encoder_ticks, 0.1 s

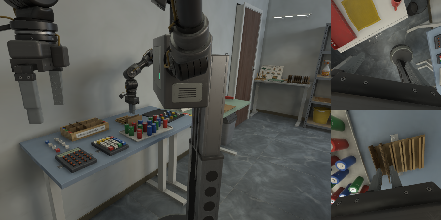R joints 85 95 -118 121 -60 -16 -107, 244 -542 89, 0 0 -100, 63 -78 0, 22. L joints -16 133 17 111 -69 36 130, 414 480 434, 0 0 -100, 0 -100 0, 110. Torso joints 870. Base. Camera 258 890 545, -17 -94 -30, -98 18 1
3010,3124,705,3425,1364,1863,830,22,1865,3562,2245,3307,1258,2463,3532,110,870,0,0,2048

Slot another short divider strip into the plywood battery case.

3003,3118,698,3418,1379,1861,827,22,1864,3562,2245,3306,1259,2463,3532,110,870,0,0,2048
